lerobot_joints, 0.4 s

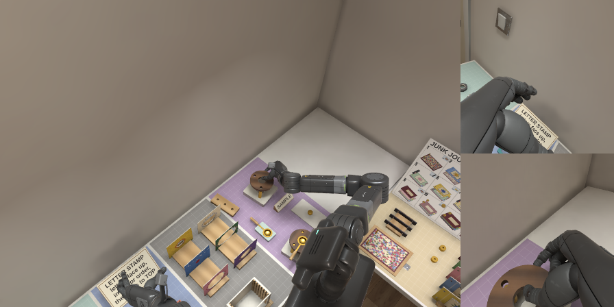R joints -28 66 5 110 7 -57 136, 392 -543 901, 62 8 -78, 12 -99 -1, 18, tips 15 24 124, 15 68 125, 6 45 63, -10 43 57, -22 42 52. L joints 41 35 -17 134 35 -96 103, 469 159 1199, 46 -69 -55, -79 -60 9, 96, tips 15 12 123, 21 -106 124, 4 -106 125, -13 -107 122, -28 -104 102. Torso joints 378. Base. Camera 40 435 2336, 30 -55 -78, -87 -49 1
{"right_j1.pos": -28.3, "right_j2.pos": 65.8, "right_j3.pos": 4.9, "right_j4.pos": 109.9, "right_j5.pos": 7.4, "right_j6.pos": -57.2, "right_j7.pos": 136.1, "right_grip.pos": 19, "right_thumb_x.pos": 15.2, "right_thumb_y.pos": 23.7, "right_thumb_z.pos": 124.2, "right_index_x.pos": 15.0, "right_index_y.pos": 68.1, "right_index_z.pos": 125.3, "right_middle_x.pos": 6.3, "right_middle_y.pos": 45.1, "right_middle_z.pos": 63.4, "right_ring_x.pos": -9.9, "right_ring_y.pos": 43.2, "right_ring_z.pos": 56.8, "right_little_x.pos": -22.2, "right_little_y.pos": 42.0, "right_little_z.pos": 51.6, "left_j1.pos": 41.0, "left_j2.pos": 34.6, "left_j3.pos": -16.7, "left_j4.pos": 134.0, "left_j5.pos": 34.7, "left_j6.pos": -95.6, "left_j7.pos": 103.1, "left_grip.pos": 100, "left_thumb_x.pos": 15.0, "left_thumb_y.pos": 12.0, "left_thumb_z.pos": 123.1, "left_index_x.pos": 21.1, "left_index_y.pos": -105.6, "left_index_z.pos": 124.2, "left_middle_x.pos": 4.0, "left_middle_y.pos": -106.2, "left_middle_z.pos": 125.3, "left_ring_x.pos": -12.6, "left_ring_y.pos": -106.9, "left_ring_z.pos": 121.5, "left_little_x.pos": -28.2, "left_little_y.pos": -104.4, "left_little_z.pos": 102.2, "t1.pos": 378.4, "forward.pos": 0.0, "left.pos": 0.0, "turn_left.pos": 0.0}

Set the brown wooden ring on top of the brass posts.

{"right_j1.pos": -27.4, "right_j2.pos": 65.5, "right_j3.pos": 4.0, "right_j4.pos": 109.0, "right_j5.pos": 8.0, "right_j6.pos": -56.6, "right_j7.pos": 135.8, "right_grip.pos": 3, "right_thumb_x.pos": 16.2, "right_thumb_y.pos": 32.3, "right_thumb_z.pos": 122.4, "right_index_x.pos": 16.1, "right_index_y.pos": 60.0, "right_index_z.pos": 123.4, "right_middle_x.pos": 6.3, "right_middle_y.pos": 44.9, "right_middle_z.pos": 63.2, "right_ring_x.pos": -9.9, "right_ring_y.pos": 43.2, "right_ring_z.pos": 56.7, "right_little_x.pos": -21.9, "right_little_y.pos": 42.0, "right_little_z.pos": 51.8, "left_j1.pos": 41.0, "left_j2.pos": 34.6, "left_j3.pos": -16.7, "left_j4.pos": 134.0, "left_j5.pos": 34.7, "left_j6.pos": -95.6, "left_j7.pos": 103.1, "left_grip.pos": 100, "left_thumb_x.pos": 15.0, "left_thumb_y.pos": 11.9, "left_thumb_z.pos": 123.1, "left_index_x.pos": 21.1, "left_index_y.pos": -105.6, "left_index_z.pos": 124.2, "left_middle_x.pos": 4.0, "left_middle_y.pos": -106.2, "left_middle_z.pos": 125.3, "left_ring_x.pos": -12.6, "left_ring_y.pos": -106.9, "left_ring_z.pos": 121.5, "left_little_x.pos": -28.2, "left_little_y.pos": -104.3, "left_little_z.pos": 102.2, "t1.pos": 378.5, "forward.pos": 0.0, "left.pos": 0.0, "turn_left.pos": 0.0}
